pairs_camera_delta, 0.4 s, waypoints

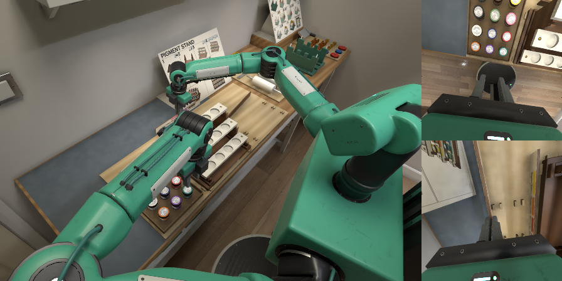R -147 -131 1131, -9 67 74, 77 52 -38, 4. L -57 113 723, -8 67 74, 64 -53 55, 30. Camera 832, 8 -67 -74

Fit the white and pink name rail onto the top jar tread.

R: position x=+53 y=-27 z=-116 rotation rx=+0.1 ry=+0.1 rz=-0.1 grip=-4 | L: position x=+0 y=+0 z=+0 rotation rx=+0.1 ry=+0.0 rz=+0.1
